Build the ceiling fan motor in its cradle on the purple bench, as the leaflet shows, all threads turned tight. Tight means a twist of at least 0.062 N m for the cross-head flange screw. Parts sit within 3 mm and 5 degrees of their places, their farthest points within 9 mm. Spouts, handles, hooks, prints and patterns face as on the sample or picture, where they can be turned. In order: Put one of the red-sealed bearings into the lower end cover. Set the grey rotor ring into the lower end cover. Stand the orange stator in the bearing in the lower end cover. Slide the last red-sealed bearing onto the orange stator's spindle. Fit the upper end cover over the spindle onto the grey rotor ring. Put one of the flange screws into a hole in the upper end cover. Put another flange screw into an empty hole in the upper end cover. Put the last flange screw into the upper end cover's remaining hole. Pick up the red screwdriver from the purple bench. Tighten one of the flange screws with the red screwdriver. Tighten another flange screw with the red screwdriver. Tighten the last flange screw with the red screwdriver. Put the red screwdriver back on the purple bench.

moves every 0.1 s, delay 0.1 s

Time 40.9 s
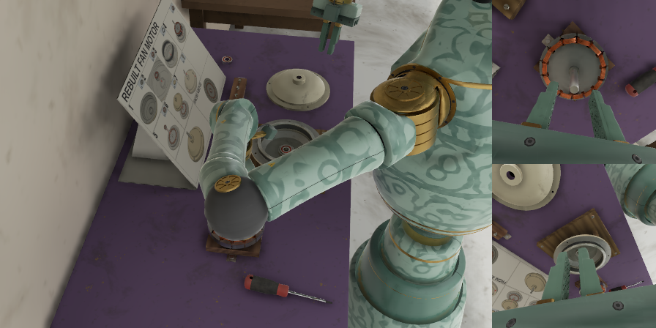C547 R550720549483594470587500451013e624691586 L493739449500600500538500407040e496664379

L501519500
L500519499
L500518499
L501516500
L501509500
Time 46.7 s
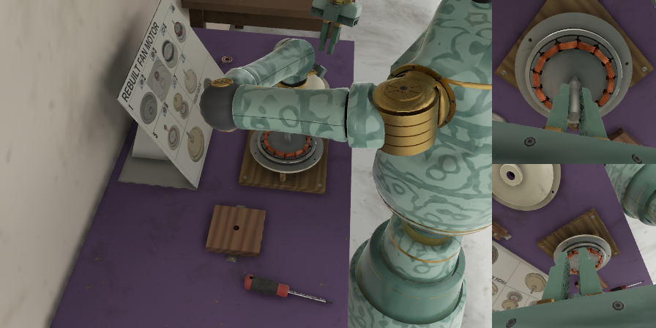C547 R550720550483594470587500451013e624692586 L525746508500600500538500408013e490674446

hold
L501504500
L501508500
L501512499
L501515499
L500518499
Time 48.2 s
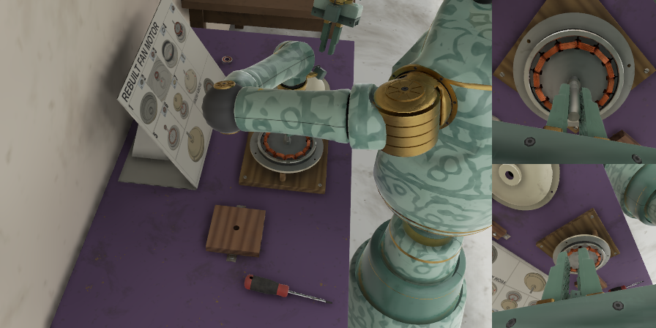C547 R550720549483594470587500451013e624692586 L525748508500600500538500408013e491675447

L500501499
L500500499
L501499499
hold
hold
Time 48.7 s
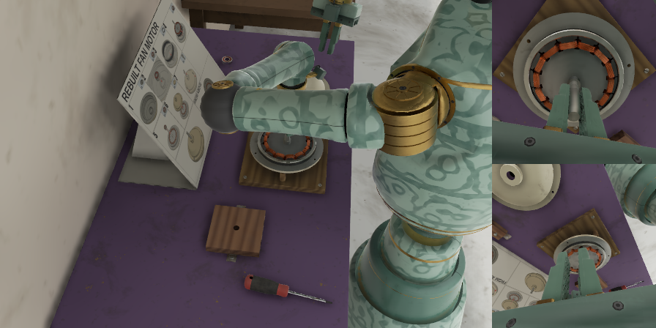C547 R550720550483594470587500451013e624692586 L525748508501600501538500408013e490675446

L501502499500500500522
hold
hold
hold
L499500500
L499491500
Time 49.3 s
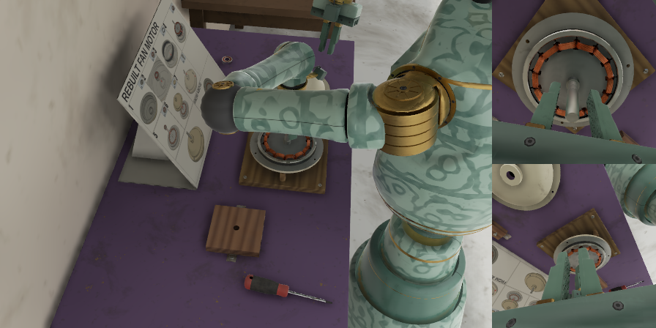C547 R550720549483594470587500451013e624691586 L525748508501600501538500408035e490675446

L500481500
L501469500
L500462500
L500466499
L500476500
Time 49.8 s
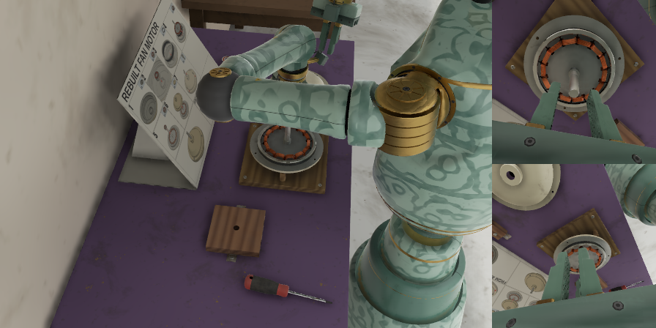C547 R550720549483594470587500451013e624691586 L525735508500600501538501408035e489666446

L500488500499500500500
hold
hold
hold
B500499503
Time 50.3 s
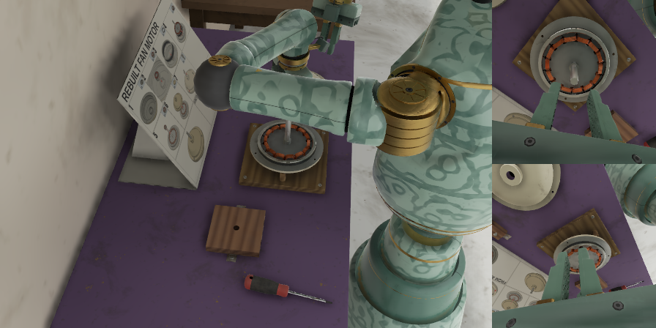C547 R550720549483594470587500451013e624692586 L525728508501600500538500408035e488661446

B500494511
B501488523
B502481536
B504476547
L501501500 B504471556
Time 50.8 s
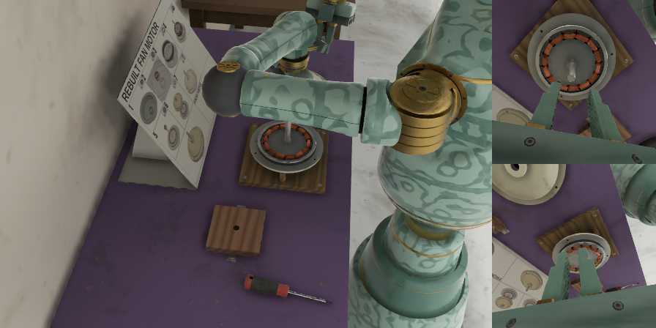C547 R546720549486594469591500459013e619691591 L524728506501600500546500411035e492661442

B505467564
B505464571
B506462575
B506461576
B506461576
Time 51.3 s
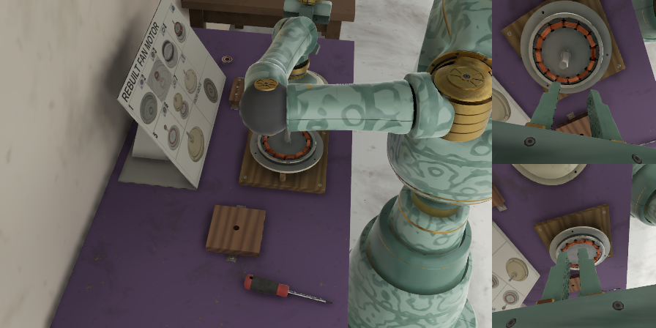C547 R535720548493594466598500481013e594691606 L524728501500600500565500424035e508661431

B506462574
B506464570
B505468563
B504472555
B503477545
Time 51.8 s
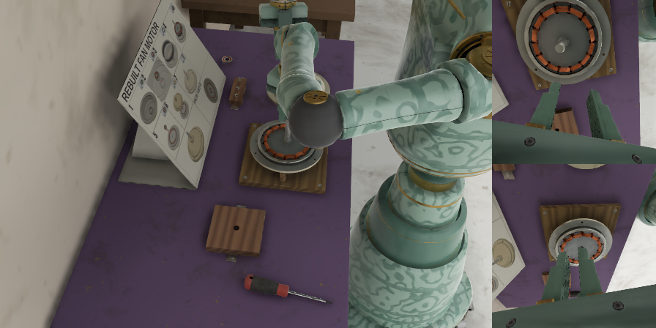C547 R521720542503594466600500510013e564691615 L525728494500600500584500446035e528661423

B502482534
B501488523
B501495511
hold
hold
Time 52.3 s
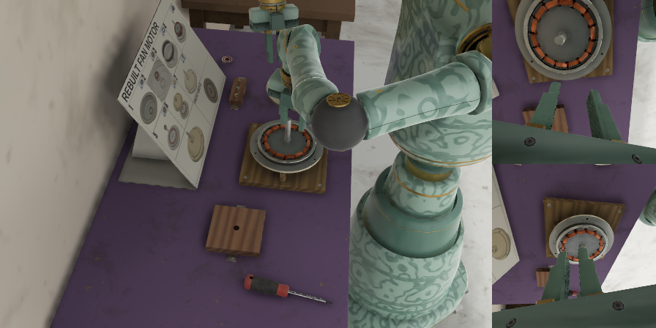C547 R517720540506594466598500519013e551691616 L525728492500600500589500454035e537661421

hold
hold
R496504511501501500537 L503497493502495500540
R490507522503502500500 L506494484505489501540
R486510534504504500500 L509490475508483501540
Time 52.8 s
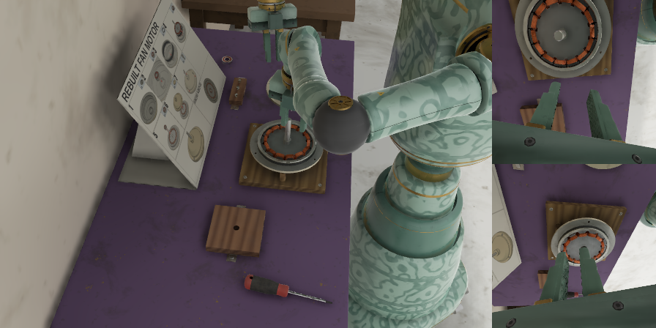C547 R516721543506594467598500518031e552691617 L526727490500600503591501459050e538661419

R482513543505505499500 L512487469510479500525
R480514547506505499500 L513485465512477499500
R479514548506505500500 L514486464512476498500
R479514548506505500500e508499508 L514488463512476497500
R479514549507505500500e506500505 L513491465511477497500
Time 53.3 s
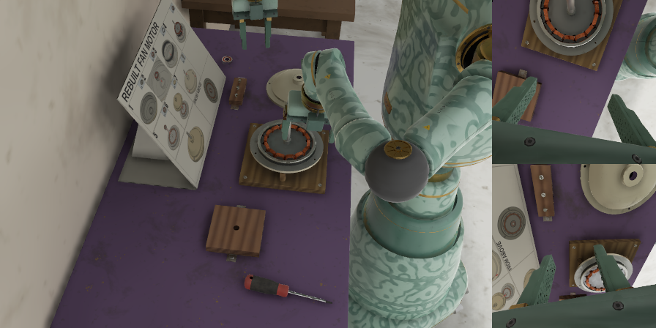C547 R505728567504597476600498509050e557688624 L533719472494597522600506500090e555659393

R479516549507505500500 L510497473509482497500
R479517548506505501500 L507503482507488497500
R479520547506506501500 L503504491504493498500
R480524546507506501500
R482530541507505501500
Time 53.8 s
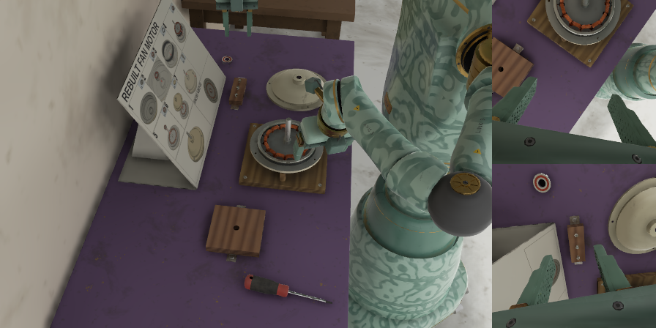C547 R493737593503599487600497499050e559689625 L537718461491594533597500526090e576661379

R483536536506505501500
R486542530506505501500
R490545522506505501500
R494539513505505502500
R497531505504503502500
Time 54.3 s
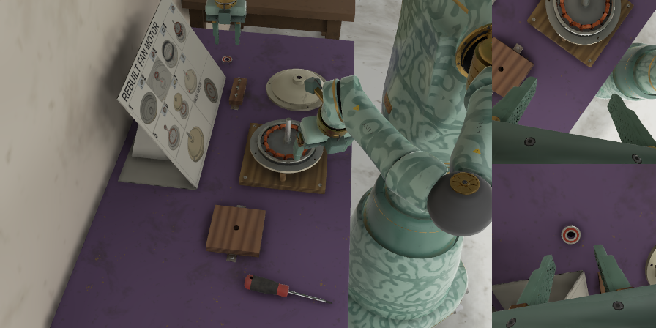C547 R486755609502600496600498490050e556695619 L537718461491594533597500525090e576661379

R499517501503501501500
hold
hold
R500501500
hold
hold
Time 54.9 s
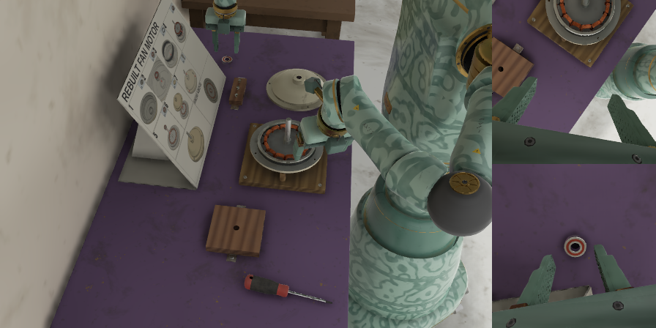C547 R485763610500600500599500487050e556697617 L537718461491594533597500525090e576661379

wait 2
R501511499
R501521498
R501524498
R501520499
R501512500
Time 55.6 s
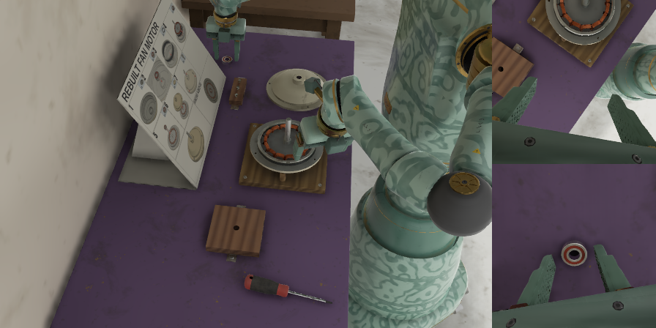C547 R485771610500600500599500488050e555700614 L537718461491594533597500525090e576661379

R500504500
hold
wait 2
R500501501500501500460
R500501500500501500460
R500501500500500500468
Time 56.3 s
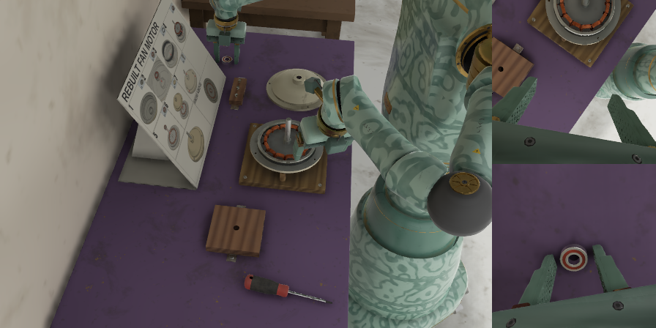C547 R485773610500600500599500487032e555700613 L537718461491594533597500525090e576661379

hold
hold
hold
R501489499
R502475497
R504462490 L501501500
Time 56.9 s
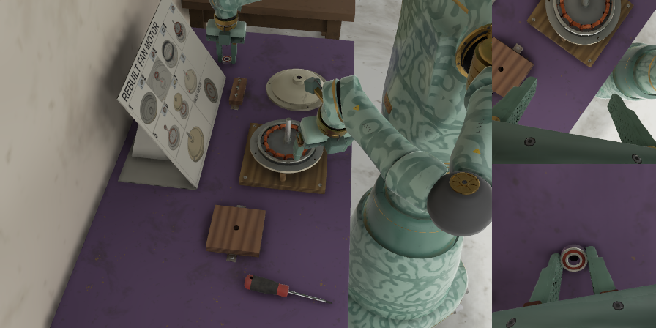C547 R485771610500600500599500487031e556700614 L537718461491594533597500525090e576661379

R507457481
R511458471
R514465462
R516473455
R517479452
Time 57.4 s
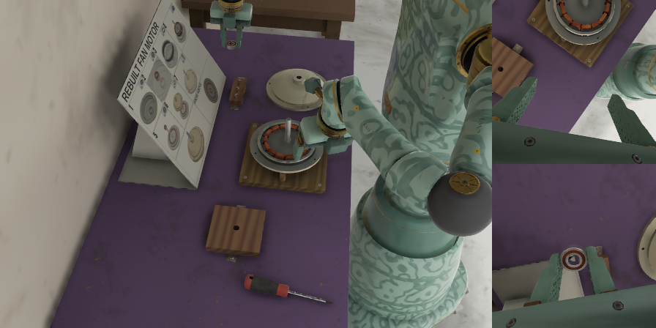C547 R489751600499600500599501487031e558695621 L537718461491594533597500525090e576661379

R517485450
R518488447
R518490447
R518491447
R518492447
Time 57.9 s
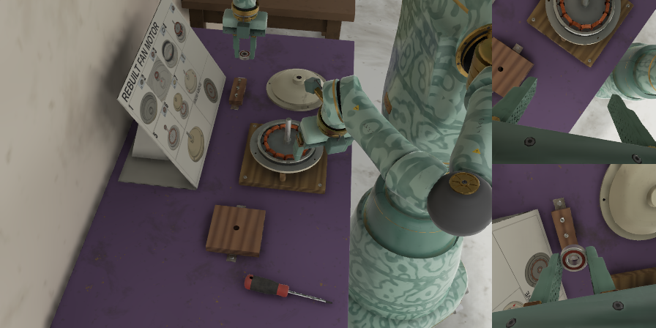C547 R500741571500600500599500487031e554693618 L537718461491594533597500525090e576661379

R518492448e482501477
R519491447e481500474
R518492448e480497472
R518492449e479495469
R518491449e479494467
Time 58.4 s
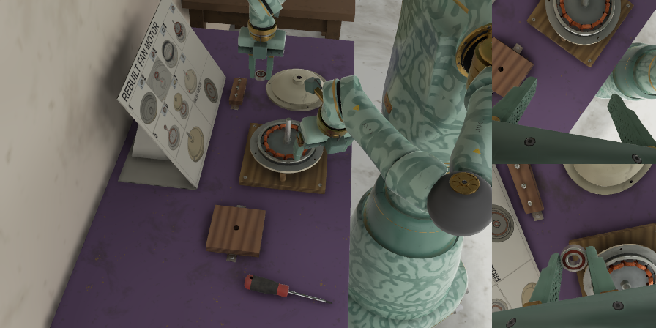C547 R509736545500600500599500487031e544693604 L537718461491594533597500525090e576660379

R518492449e481493464
R518493448e483493460
R518495448e486494458
R518498450e489496458
R514503461e495500466
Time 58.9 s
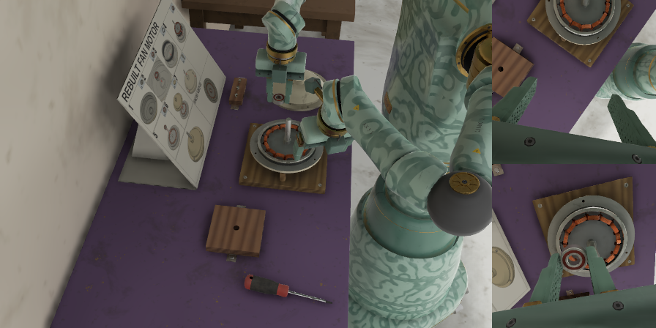C547 R520731514500600500599500487031e535690583 L537718461491594533597500525090e576660379

R509508474e499504476
R505506487
hold
R500501500
hold
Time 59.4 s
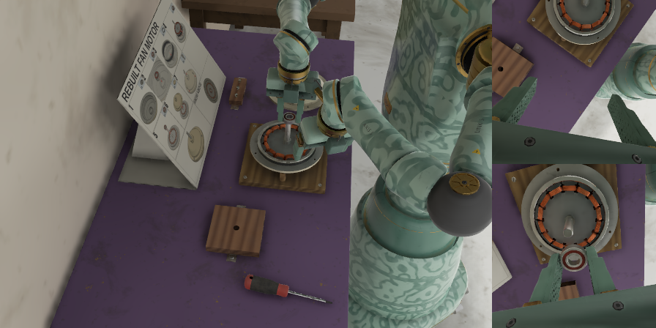C547 R525733501500600500599500487031e534691572 L537718461491594533597500525090e576661379

hold
hold
R501504508
R501507514500500501500
R501508515
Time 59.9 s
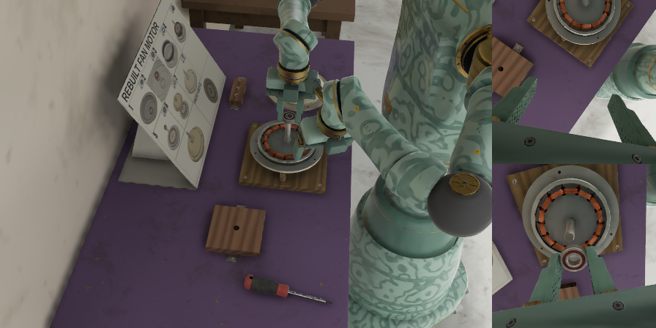C547 R525734503500600500599500487031e534692573 L537718461491594533597500525090e576661379

R502509512
R501509506
R500508501
R500508500
R501508500
